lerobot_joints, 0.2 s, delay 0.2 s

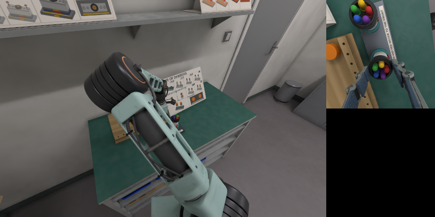R joints -53 46 -53 105 47 53 44, 499 117 132, 0 1 -100, -92 -40 0, 55. Torso joints 396. Base. Camera 2 129 736, 72 -5 -69, -7 -100 0
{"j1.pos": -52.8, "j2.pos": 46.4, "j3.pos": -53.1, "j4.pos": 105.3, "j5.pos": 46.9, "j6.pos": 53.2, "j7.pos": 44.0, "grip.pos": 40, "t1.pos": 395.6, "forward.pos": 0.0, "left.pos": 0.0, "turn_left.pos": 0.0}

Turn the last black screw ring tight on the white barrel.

{"j1.pos": -54.0, "j2.pos": 47.4, "j3.pos": -54.9, "j4.pos": 105.9, "j5.pos": 49.7, "j6.pos": 53.5, "j7.pos": 55.4, "grip.pos": 50, "t1.pos": 395.6, "forward.pos": 0.0, "left.pos": 0.0, "turn_left.pos": 0.0}
